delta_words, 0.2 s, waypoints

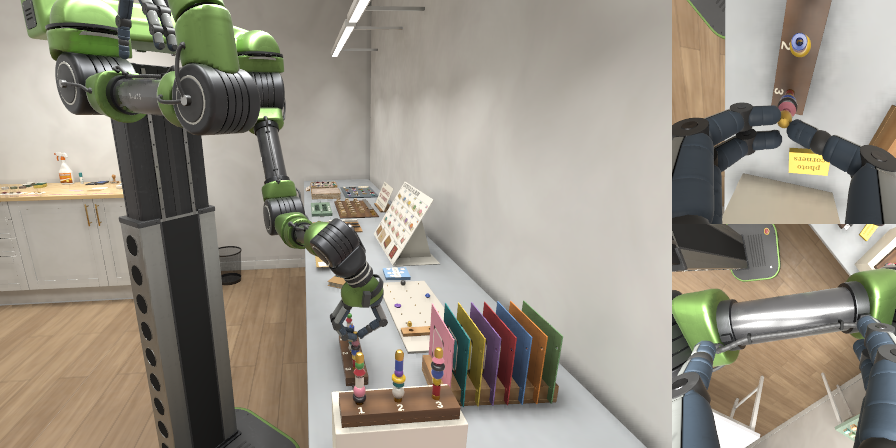R -338 -123 736, 0 100 0, 79 0 -61, 126, tips 0 -75 146, 12 74 147, -12 74 147. L 37 471 742, -12 99 6, 98 10 17, 4, tips 0 11 130, 12 -11 132, -12 -8 130. Base. Camera 1437, 0 27 96, 100 1 0

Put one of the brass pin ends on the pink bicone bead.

R away 1 L down 7 tipaway 0 close 2t500500499i500502499m500499500 B500501500
